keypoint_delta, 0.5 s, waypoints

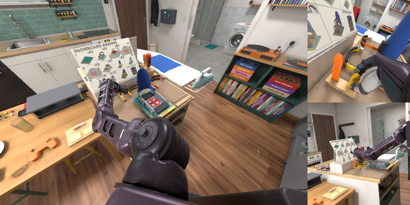R -240 526 609, -22 94 27, 79 0 62, 24, tips 13 21 105, 20 58 105, 6 57 105, -9 33 56, -18 32 50. Base. Head -78 46. Camera 613, 0 72 69, 100 0 0

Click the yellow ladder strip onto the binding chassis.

R500500500512499509487499490t500509500i499492500m500490500r500500500l500500500 B500500499
